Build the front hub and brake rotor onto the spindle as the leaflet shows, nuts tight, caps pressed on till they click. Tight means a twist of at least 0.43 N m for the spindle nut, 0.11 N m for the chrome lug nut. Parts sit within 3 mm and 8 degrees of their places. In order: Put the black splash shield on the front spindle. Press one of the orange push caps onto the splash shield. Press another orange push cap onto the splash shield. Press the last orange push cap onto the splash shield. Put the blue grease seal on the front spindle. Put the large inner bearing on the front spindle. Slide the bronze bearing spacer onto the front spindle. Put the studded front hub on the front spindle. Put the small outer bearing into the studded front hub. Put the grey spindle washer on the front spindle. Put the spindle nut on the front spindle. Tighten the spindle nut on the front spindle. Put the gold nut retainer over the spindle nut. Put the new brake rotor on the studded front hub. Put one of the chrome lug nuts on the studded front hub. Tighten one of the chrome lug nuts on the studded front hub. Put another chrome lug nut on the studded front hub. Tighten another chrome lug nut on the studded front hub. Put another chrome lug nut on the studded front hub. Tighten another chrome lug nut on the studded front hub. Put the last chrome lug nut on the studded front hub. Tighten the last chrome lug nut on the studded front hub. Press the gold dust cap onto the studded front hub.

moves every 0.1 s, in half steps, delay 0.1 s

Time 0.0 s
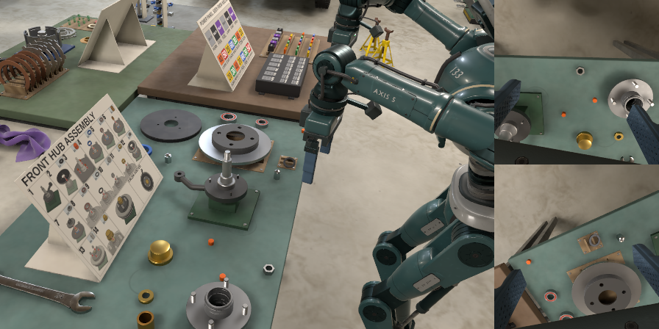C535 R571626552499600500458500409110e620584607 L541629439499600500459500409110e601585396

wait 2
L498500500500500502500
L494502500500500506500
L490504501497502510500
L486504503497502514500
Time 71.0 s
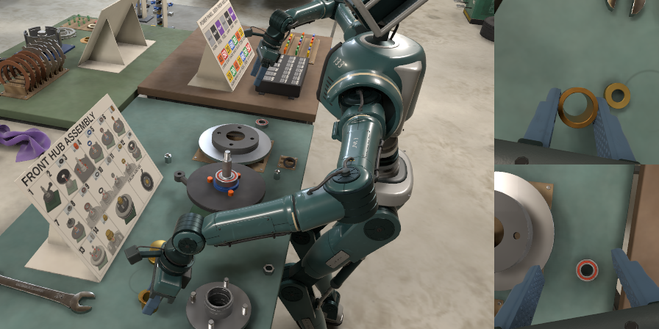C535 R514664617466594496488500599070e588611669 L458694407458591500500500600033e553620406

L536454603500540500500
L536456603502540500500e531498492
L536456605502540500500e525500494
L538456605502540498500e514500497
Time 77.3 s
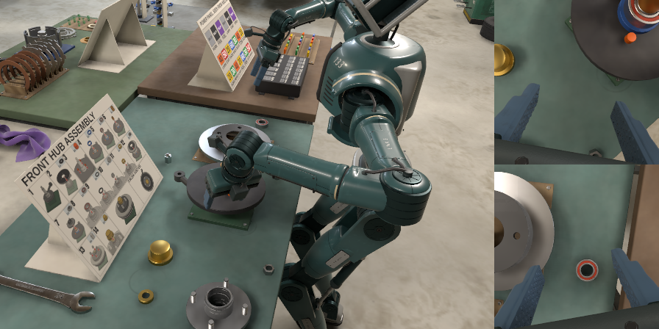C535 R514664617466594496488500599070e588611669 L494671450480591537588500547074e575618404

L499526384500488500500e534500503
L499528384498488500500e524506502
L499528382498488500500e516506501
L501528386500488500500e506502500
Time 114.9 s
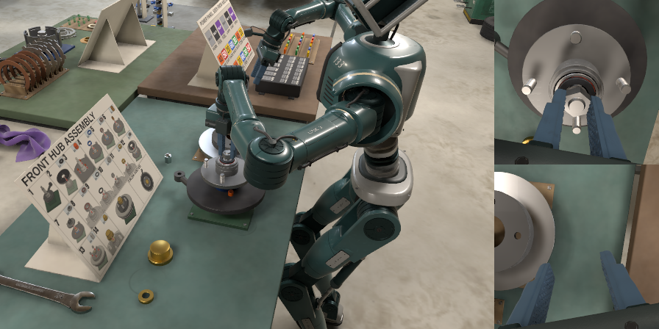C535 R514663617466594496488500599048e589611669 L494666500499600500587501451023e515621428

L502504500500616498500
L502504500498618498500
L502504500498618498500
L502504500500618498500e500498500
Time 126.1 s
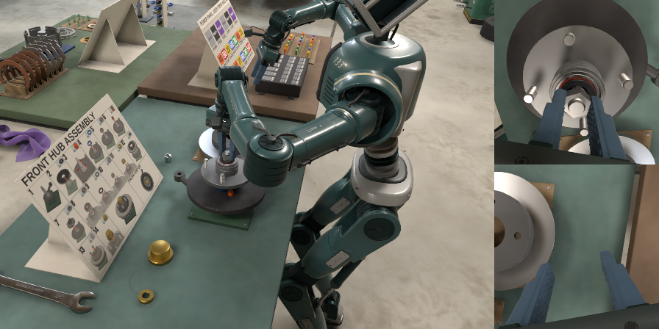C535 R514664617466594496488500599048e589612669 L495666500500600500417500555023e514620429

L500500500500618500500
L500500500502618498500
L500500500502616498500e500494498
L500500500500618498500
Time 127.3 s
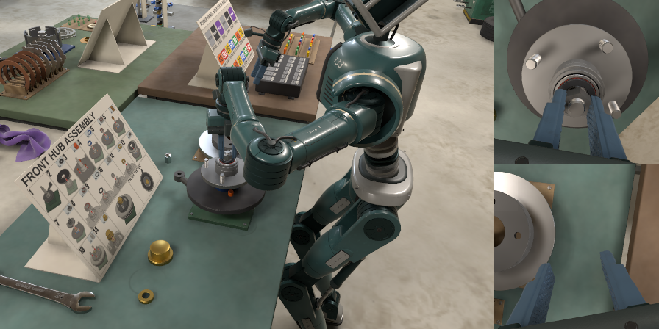C535 R514663617466594496488500599048e588611669 L494667500499600500600501496023e515621428

L502500500500618496500
L502500500500620498500
L502500500500618498500
L502500500498618498500e498494500
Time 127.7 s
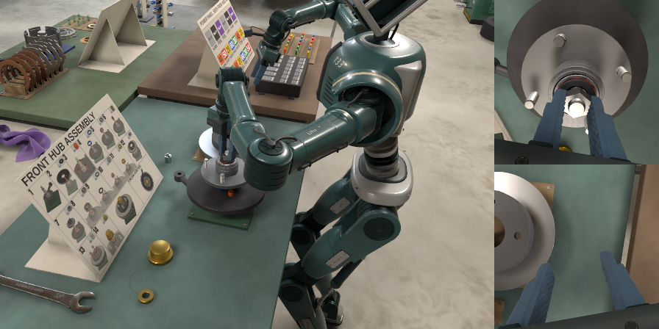C535 R514664617466594496488500599048e588611669 L494667500499600501561501421023e515622428

L502500500498620498500
L502500500498618498500
L502500500498618498500
L502500500498618498500
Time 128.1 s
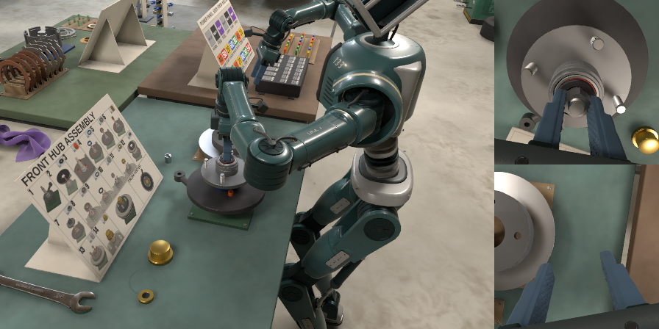C535 R514664617466594496488500599048e589612669 L494667500499600501479501402023e515622428

L502500500498620498500
L502500500498610498500
L502500500498570498500
hold
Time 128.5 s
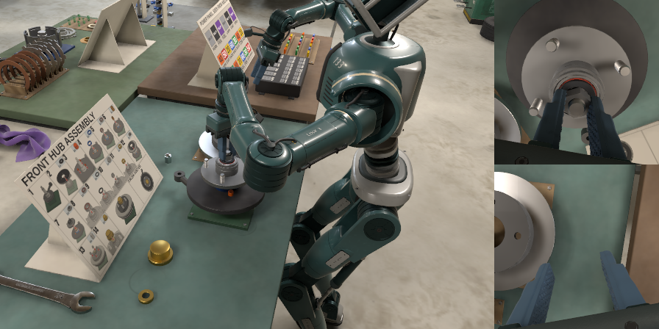C535 R514664617466594496488500599048e589612669 L494667500500600501415500448023e515623428

L502500500498504500500
hold
hold
L502500500498500498511
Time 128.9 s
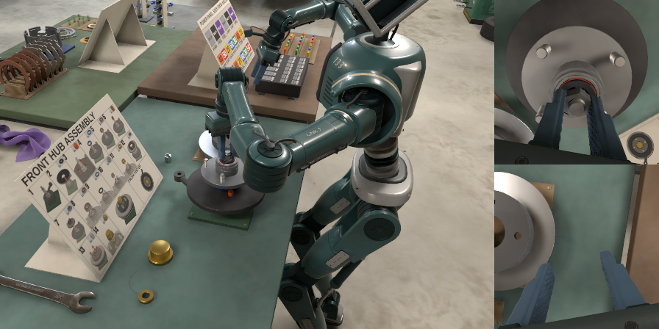C535 R514664617466594496488500599048e589612669 L494667500499600501412500452023e514623429

hold
hold
hold
L498500500500492502500e500492500
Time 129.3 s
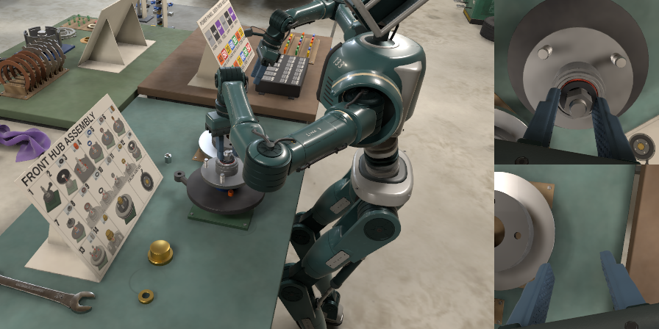C535 R514664617466594496488500599048e589612669 L495667500501600500412500452034e514623429

L498500500500452502500e502492496
L500498500500408500500
L500500498500386500500
L500500500500380500500
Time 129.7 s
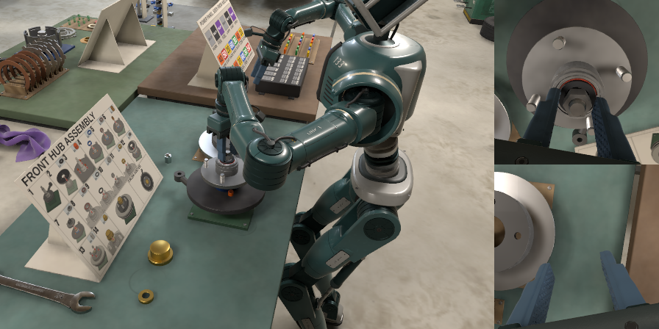C535 R514664617466594496488500599048e588611669 L495667500500600500451500413034e514622429

L500500500498382500500
L500500500498382500500e498494502
L500500500500380502500
L500500500500382502500
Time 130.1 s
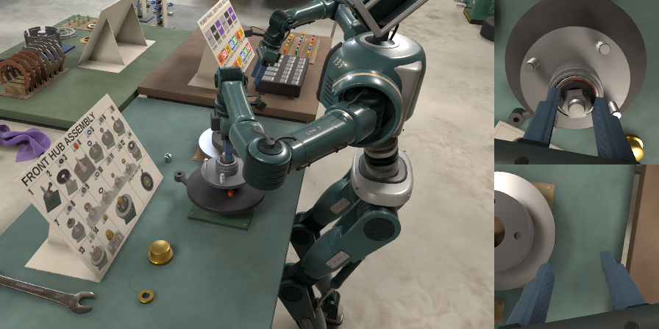C535 R514664617466594496488500599048e589612669 L495667500500600500525500403034e514622429

L500500500500382500500
L500500500500380500500
L500500500500382500500e502492496
L500500498498382500500
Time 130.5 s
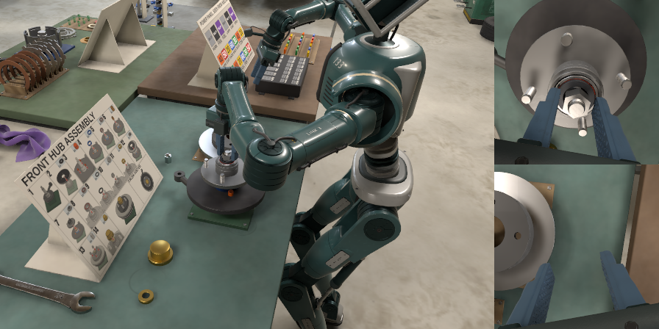C535 R514664617466594496488500599048e589612669 L495667500500600500591500458034e514622429

L500500498498384500500
L500500500498382502500
L500500500500382502500
L500500500500380502500
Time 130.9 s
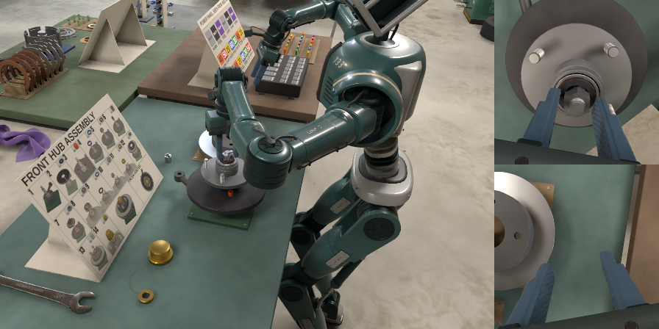C535 R514664617466594496488500599048e589611669 L495667500500600500591500542034e514621428

L500500500500382500500e500494500
L500500502500384500500
L500500500498382500500
L500500500498380500500
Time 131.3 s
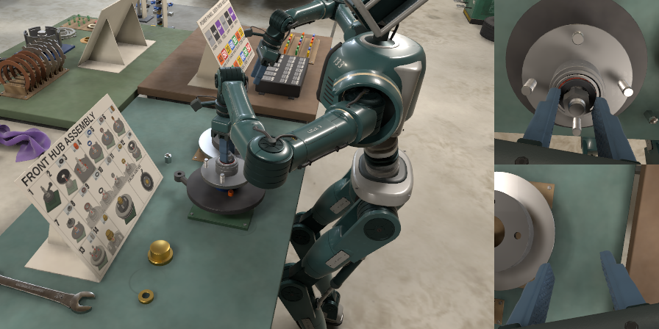C535 R514664617466594496488500599048e589612669 L495667500500600500516500599034e515621428

L500500500500382502500
L500500500500382502500e500492500
L500500500500382500500
L500500500500388500478
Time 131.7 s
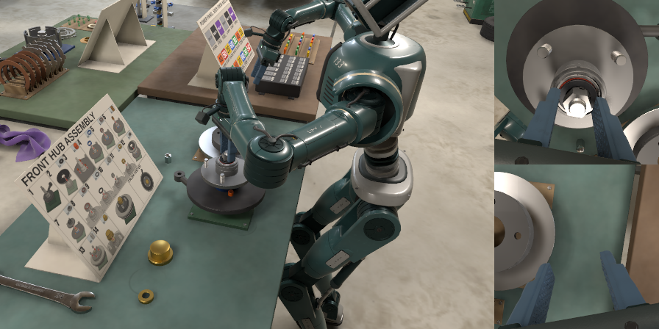C535 R514663617466594496488500599048e589611669 L495667500500600500443500582034e515621428

L500500500498430500500
L500500500498474500500
hold
hold
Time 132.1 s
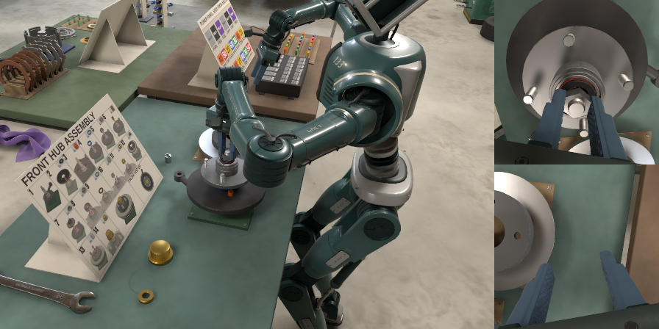C535 R514664617466594496488500599048e589611669 L494667500500600500415500552023e514620428

hold
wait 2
L502500500500548500500
L502500500502596498500
L502500500500618498500
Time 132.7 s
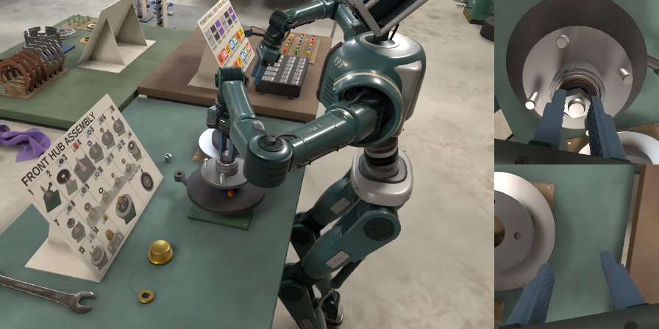C535 R514664617466594496488500599048e588611669 L494667500500600500437500578023e514621428

L502500500500618498500e498494500
L502500500502618498500
L502500500500620498500
L502500500500620498500
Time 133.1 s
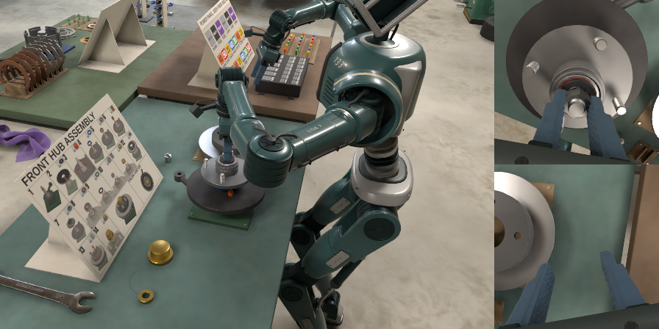C535 R514664617466594496488500599048e589612669 L494667500499600500507500600023e515620428

L502500500500620498500
L502500500500618498500
L502500500500618496500
L502500500500620496500e500498498
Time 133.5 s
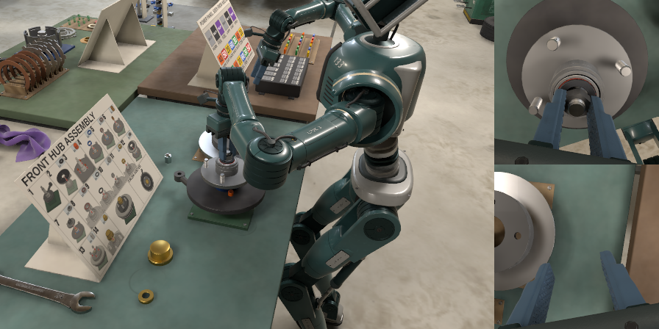C535 R514664617466594496488500599048e589612669 L494667500499600500588501548023e514622428

L502500498500618498500
L502500500500618498500
L502500500500618498500
L500500500500618498500
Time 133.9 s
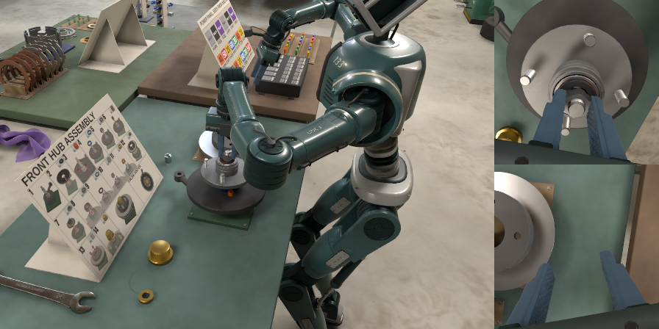C535 R514664617466594496488500599048e588611669 L494667500499600500594501465023e515622428

L500500500500620498500e498496504
L500500500500618498500
L500500500498618498500
L500500500498618498500
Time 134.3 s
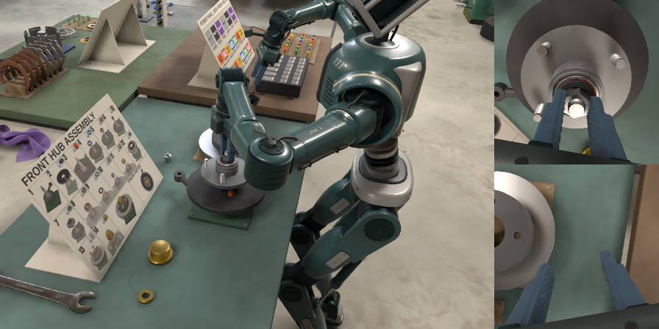C535 R514664617466594496488500599048e589612669 L494667500499600501533501405023e515622428

L500500500498618498500
L500500500498618498500
L500500500498618498500e498494500
L500500500498618498500
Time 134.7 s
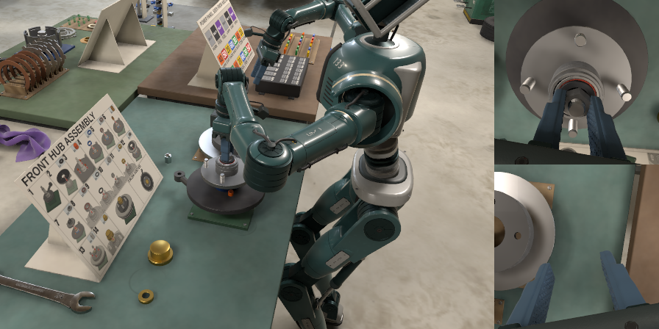C535 R514663617466594496488500599048e589612669 L494667500500600501449500414023e515622428

L500500500498612498500
L500500500500572498500
hold
hold
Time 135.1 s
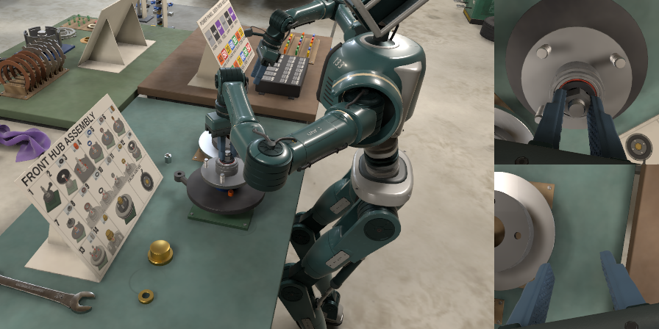C535 R514664617466594496488500599048e589612669 L494667500500600500412500452023e515622428

L500500500500500500500
hold
hold
L500500500500500500511
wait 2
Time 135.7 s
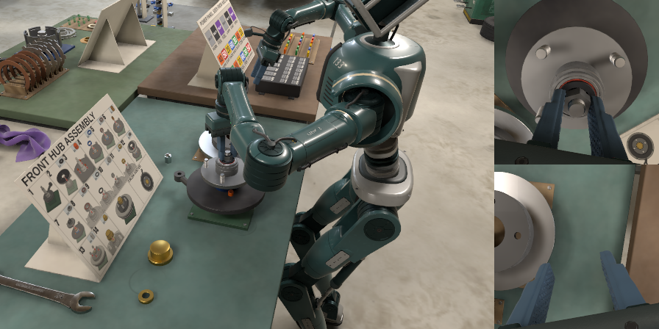C535 R514664617466594496488500599048e589612669 L494667500500600500412500452034e515622428

hold
L500500500500492500500
L500500500498452500500
L500500500498408500500
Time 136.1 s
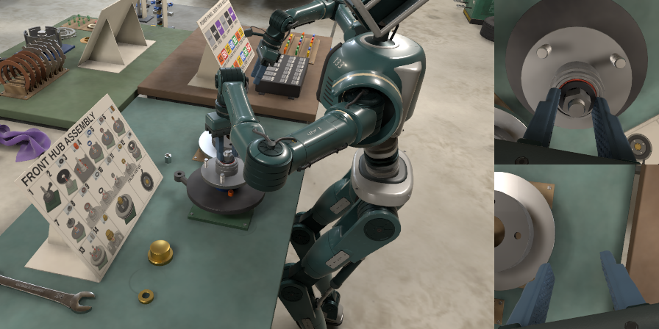C535 R514664617466594496488500599048e589612669 L495667500500600500420500440034e514623429

L500500500500386500500
L500500500500382500500e502494496
L500500500500382500500
L500500500500382502500
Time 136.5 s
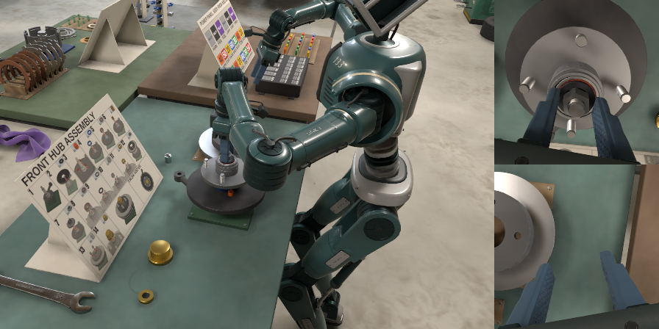C535 R514663617466594496488500599048e588611669 L494667500500600500492500400034e514622429

L502500500500382500500
L500500500500380500500
L500500500498382500500e498496502
L500500500498382500500
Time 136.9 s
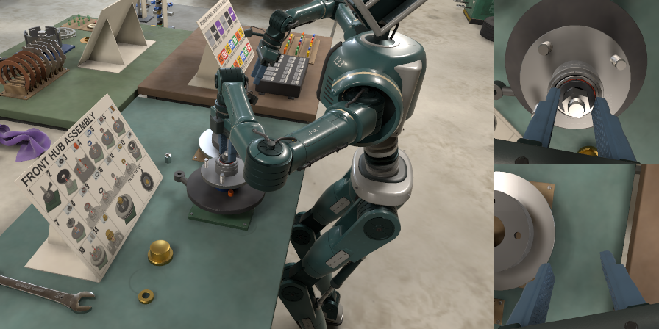C535 R514664617466594496488500599048e588611669 L495667500500600500571500430034e514622429

L500500500500382502500
L500500500500382502500
L500500500500380500500e500492500
L500500500500380500500
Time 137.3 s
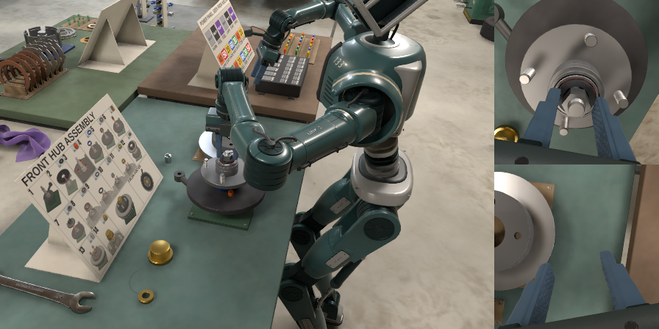C535 R514664617466594496488500599048e589611669 L495667500500600500599500510034e515621428

L500500500498382502500
L502500500498384500500
L500500500500382500500
L500500500500382502500
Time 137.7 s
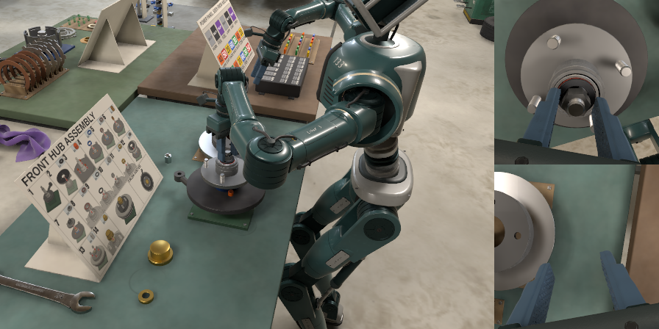C535 R514664617466594496488500599048e589612669 L495667500500600500557500582034e514621428

L500500500500380502500e500492500
L500500500500382500500
L500500500500380500500
L500500500498380500500
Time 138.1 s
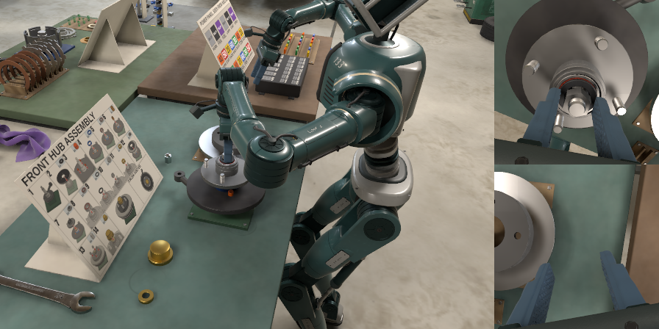C535 R514664617466594496488500599048e589612669 L495667500500600500473500596034e515621428

L500500500498382500500
L500500500500390500478
L500500500500430500500
hold
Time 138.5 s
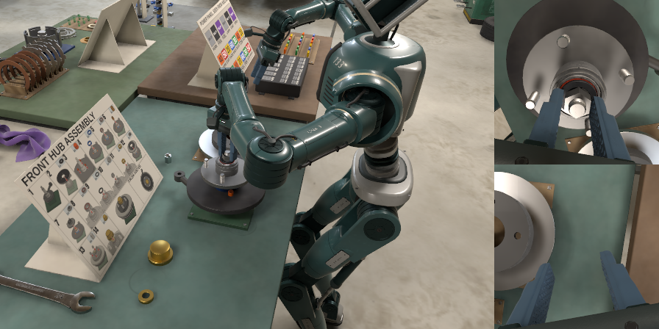C535 R514664617466594496488500599048e589612669 L495667500500600500415500553024e515621428

L500500500500496500500
hold
hold
L500500500500548500500e500494498
L502500500500596500500
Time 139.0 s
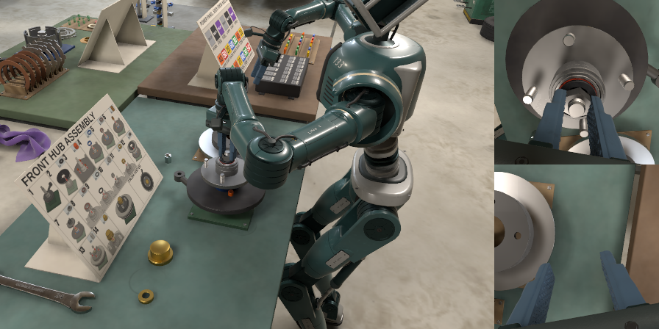C535 R514664617466594496488500599048e589612669 L495667500500600500416500555023e515621428

L502500500500616500500
L502500500500618500500
L500500500500620498500
L500500500500620498500e498496502
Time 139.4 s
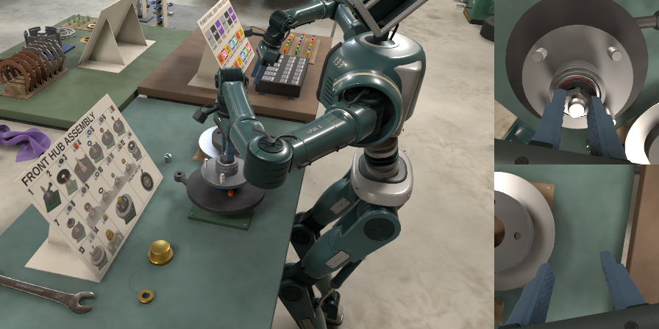C535 R514664617466594496488500599048e588612669 L495667500500600500485500599023e514621429

L500500500500618498500
L500500500500618498500
L500500500500618498500
L502500500500618498500
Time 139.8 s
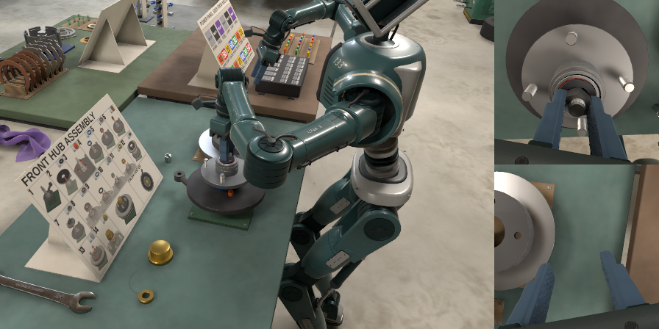C535 R514664617466594496488500599048e589612669 L495667500500600500566501575023e514621428

L502500500500618498500
L502500500500620498500e500496500
L500500500500618498500
L500500500500618496500
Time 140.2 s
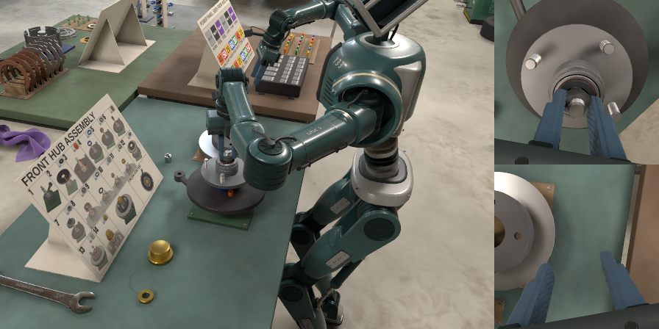C535 R514663617466594496488500599048e588611669 L494667500499600500600501498023e515621428

L502500500500618496500
L502500500500616498500
L502500500500618498500
L502500500500614498500e500496500
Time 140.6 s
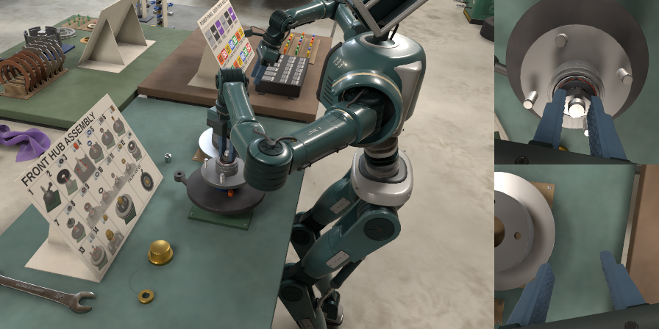C535 R514664617466594496488500599048e588611669 L494667500499600500564501423023e515623428

L502500500498582498500
L502500500498550498500
L502500500500532498500
L500500500500530500500
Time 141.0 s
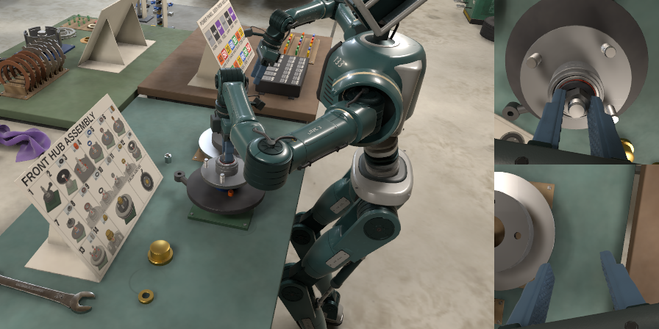C535 R514664617466594496488500599048e588611669 L495667500500600500520500402024e515622428

L500500500500522500500
hold
hold
L500500500500506500510
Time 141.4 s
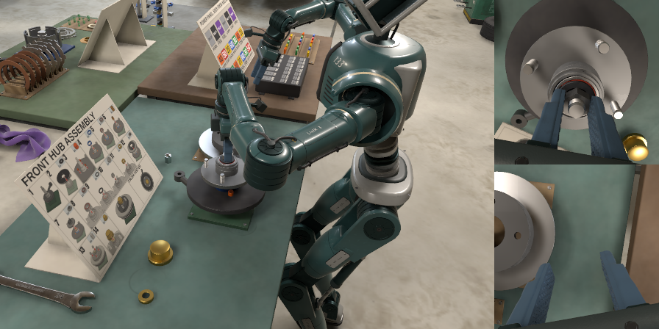C535 R514664617466594496488500599048e588611669 L495667500500600500511500401025e515622428

L500500500500506500507
hold
hold
hold
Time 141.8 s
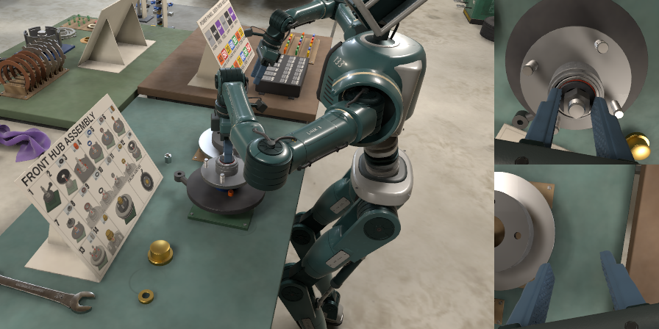C535 R514664617466594496488500599048e589611669 L495667500500600500509500400032e515622428

hold
L498480496
L495462488500496500519
L485464465500478496500
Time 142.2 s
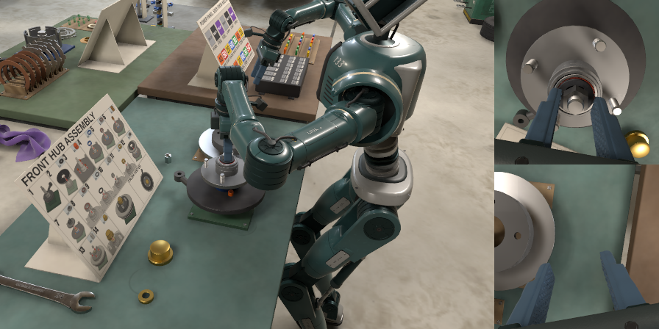C535 R514664617466594496488500599048e588611669 L494663499500600500510500400035e515621428

L473480438501458490500
L462500417503446488500
L457514404505440488500
L457520402505438488500
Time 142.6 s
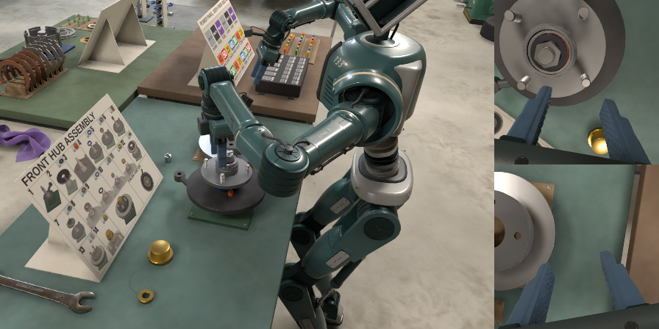C535 R514664617466594496488500599048e589611669 L487662483507600504545500410051e524621420

L455520402507438489500
L453522404507440490500
L453522404509440491500
L453522406511438493500
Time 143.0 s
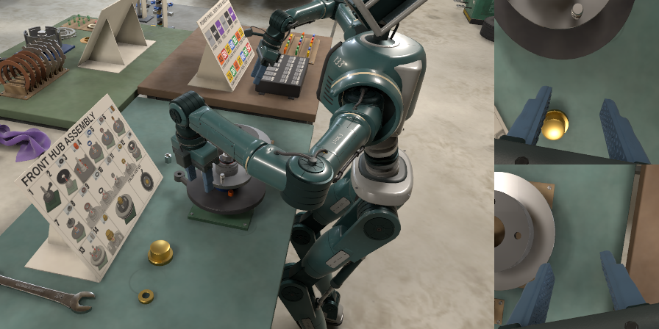C535 R514664617466594496488500599048e589611669 L477667462512598515579500439051e533621414

L453524404510438495500
L453532408510438495500
L453540410512438497500
L455548414512438499500
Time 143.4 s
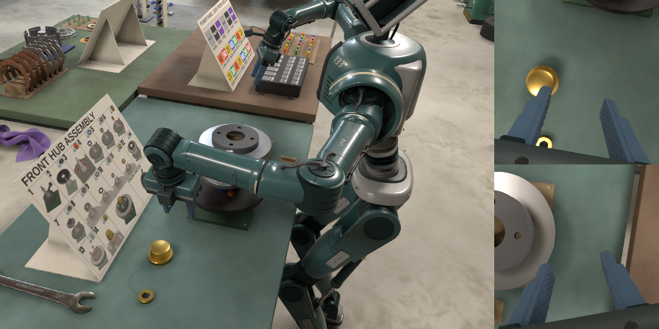C535 R514664617466594496488500599048e589611669 L467673442506596529598500482051e537622412

L454556416512438501500
L454564420512438503500
L456568422512438503500
L463566435510446505500
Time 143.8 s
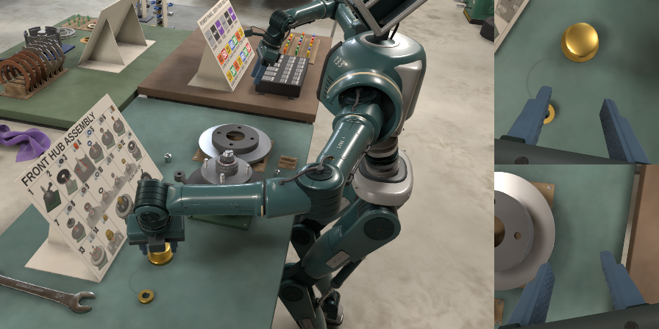C535 R514664617466594496488500599048e589611669 L457686424490592537596499527051e537625412

L470562452508458505500
L482554475504476504500e483510507
L493544489
L498524498
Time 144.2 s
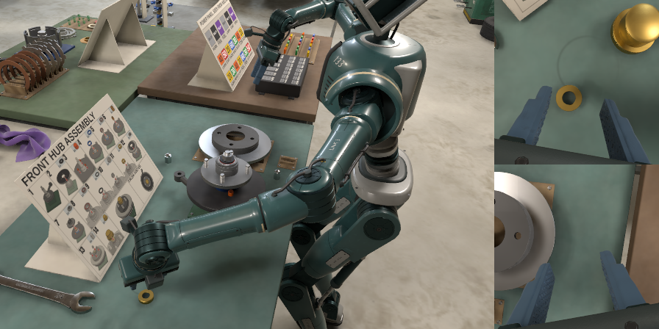C535 R514664617466594496488500599048e589611669 L453697417480591537589500546051e534628414

hold
hold
L500500502
L498504502
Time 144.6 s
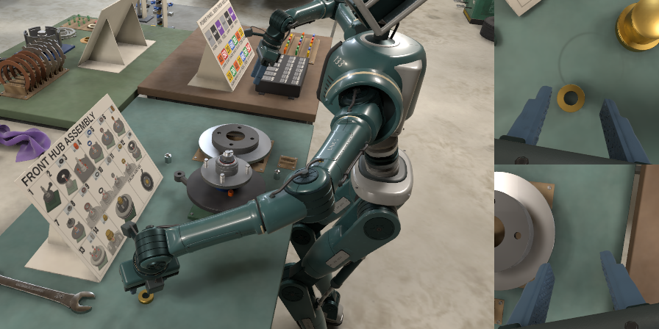C535 R514664617466594496488500599048e588611669 L453699417480591537589500546051e534628414

L496522502
L494538502
L496544502
L498538502
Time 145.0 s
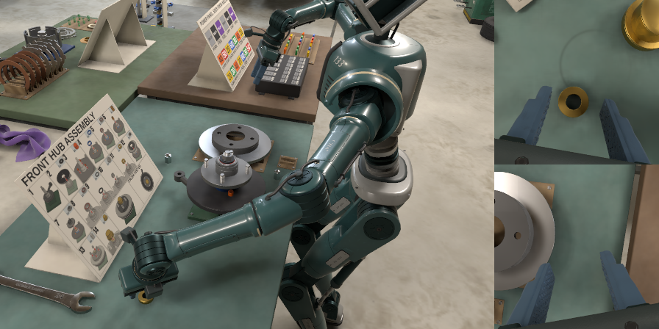C535 R514664617466594496488500599048e588611669 L452704417480591537589500546051e532630415

L498524500
hold
L500500500
L500500500500500500471
hold
